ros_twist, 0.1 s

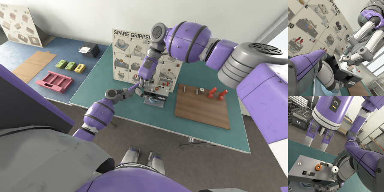R 378 77 990, -1 1 -100, -94 34 1, 21, tips 16 28 124, 23 64 125, 6 65 124, -10 41 65. L 379 47 920, -3 -98 -19, -100 4 -1, 50, tips 16 -14 124, 21 -79 126, 4 -79 125, -12 -78 122. Base. Head 15 61. Camera 85 17 1402, 47 13 -87, 26 -97 0

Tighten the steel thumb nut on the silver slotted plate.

right_twist: {linear: {x: 0.001, y: 0.004, z: -0.006}, angular: {x: 0.00, y: 0.01, z: 0.23}}
right_gripper: {position: 0.002}
right_thumb: {thumb_x: 0.009, thumb_y: 0.042, thumb_z: -0.020}
right_index: {index_x: -0.003, index_y: -0.022, index_z: -0.005}
right_middle: {middle_x: 0.000, middle_y: -0.019, middle_z: -0.015}
right_ring: {ring_x: 0.000, ring_y: 0.000, ring_z: 0.000}
left_twist: {linear: {x: 0.000, y: 0.000, z: 0.000}, angular: {x: 0.00, y: 0.00, z: 0.00}}
left_gripper: {position: 0.035}
left_thumb: {thumb_x: 0.000, thumb_y: 0.000, thumb_z: 0.000}
left_index: {index_x: 0.000, index_y: 0.000, index_z: 0.000}
left_middle: {middle_x: 0.000, middle_y: 0.000, middle_z: 0.000}
left_ring: {ring_x: 0.000, ring_y: 0.000, ring_z: 0.000}
cmd_vel: {linear: {x: 0.000, y: 0.000}, angular: {z: 0.00}}
head: {pan: 0.00, tilt: 0.00}
